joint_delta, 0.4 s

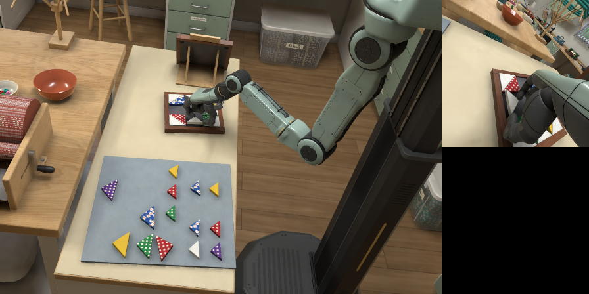R joints 38 2 105 5 -71 -8, 504 -287 36, 0 0 -100, 86 -50 0, 22, tips 22 28 129, 22 84 130, 8 53 80, -13 50 71. Torso joints 671. Base. Camera 514 1056 1169, -6 -73 -68, -99 -4 13

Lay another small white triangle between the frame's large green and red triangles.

R503499486506515489497t500502499i500497499m500500500r500500500 B500500500
